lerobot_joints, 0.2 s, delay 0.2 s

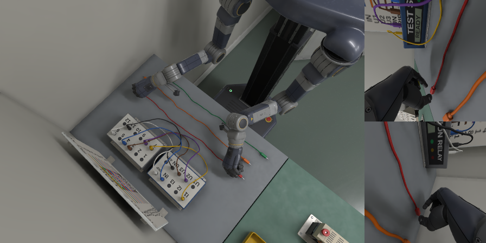R joints 15 17 -10 93 -31 -64 -21, 542 -390 29, 2 -73 -68, 100 3 0, 9, tips 15 30 124, 15 63 125, 7 43 74, -10 40 66, -21 39 60. L joints -19 18 0 91 -48 -78 -4, 534 231 29, 4 73 -68, -100 5 0, 9, tips 15 -30 124, 15 -64 125, 7 -44 74, -10 -40 66, -21 -39 59. Torso joints 615. Base. Camera 765 182 1082, -22 -26 -94, -68 73 -5
{"right_j1.pos": 15.3, "right_j2.pos": 17.4, "right_j3.pos": -10.1, "right_j4.pos": 92.6, "right_j5.pos": -31.5, "right_j6.pos": -63.9, "right_j7.pos": -20.9, "right_grip.pos": 9, "right_thumb_x.pos": 14.8, "right_thumb_y.pos": 29.7, "right_thumb_z.pos": 124.2, "right_index_x.pos": 15.2, "right_index_y.pos": 63.5, "right_index_z.pos": 125.3, "right_middle_x.pos": 6.7, "right_middle_y.pos": 43.4, "right_middle_z.pos": 74.1, "right_ring_x.pos": -9.6, "right_ring_y.pos": 39.9, "right_ring_z.pos": 66.1, "right_little_x.pos": -21.2, "right_little_y.pos": 39.2, "right_little_z.pos": 59.8, "left_j1.pos": -18.8, "left_j2.pos": 17.9, "left_j3.pos": -0.1, "left_j4.pos": 91.5, "left_j5.pos": -48.1, "left_j6.pos": -77.7, "left_j7.pos": -3.7, "left_grip.pos": 10, "left_thumb_x.pos": 14.9, "left_thumb_y.pos": -29.6, "left_thumb_z.pos": 124.2, "left_index_x.pos": 15.3, "left_index_y.pos": -63.9, "left_index_z.pos": 125.3, "left_middle_x.pos": 6.6, "left_middle_y.pos": -44.1, "left_middle_z.pos": 74.2, "left_ring_x.pos": -10.0, "left_ring_y.pos": -40.4, "left_ring_z.pos": 66.2, "left_little_x.pos": -21.5, "left_little_y.pos": -39.1, "left_little_z.pos": 59.3, "t1.pos": 615.0, "forward.pos": 0.0, "left.pos": 0.0, "turn_left.pos": 0.0}

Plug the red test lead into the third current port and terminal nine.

{"right_j1.pos": 15.4, "right_j2.pos": 15.8, "right_j3.pos": -10.2, "right_j4.pos": 91.0, "right_j5.pos": -32.7, "right_j6.pos": -60.8, "right_j7.pos": -19.4, "right_grip.pos": 9, "right_thumb_x.pos": 14.9, "right_thumb_y.pos": 29.2, "right_thumb_z.pos": 124.1, "right_index_x.pos": 14.9, "right_index_y.pos": 64.3, "right_index_z.pos": 125.4, "right_middle_x.pos": 6.6, "right_middle_y.pos": 43.1, "right_middle_z.pos": 74.0, "right_ring_x.pos": -9.7, "right_ring_y.pos": 39.9, "right_ring_z.pos": 66.3, "right_little_x.pos": -20.8, "right_little_y.pos": 39.3, "right_little_z.pos": 59.2, "left_j1.pos": -18.6, "left_j2.pos": 16.5, "left_j3.pos": -0.2, "left_j4.pos": 90.1, "left_j5.pos": -48.2, "left_j6.pos": -75.4, "left_j7.pos": -2.0, "left_grip.pos": 10, "left_thumb_x.pos": 14.9, "left_thumb_y.pos": -29.2, "left_thumb_z.pos": 124.5, "left_index_x.pos": 15.3, "left_index_y.pos": -63.9, "left_index_z.pos": 125.3, "left_middle_x.pos": 6.6, "left_middle_y.pos": -44.2, "left_middle_z.pos": 74.3, "left_ring_x.pos": -10.0, "left_ring_y.pos": -40.5, "left_ring_z.pos": 66.2, "left_little_x.pos": -21.2, "left_little_y.pos": -39.1, "left_little_z.pos": 59.1, "t1.pos": 615.0, "forward.pos": 0.1, "left.pos": 0.0, "turn_left.pos": 0.0}
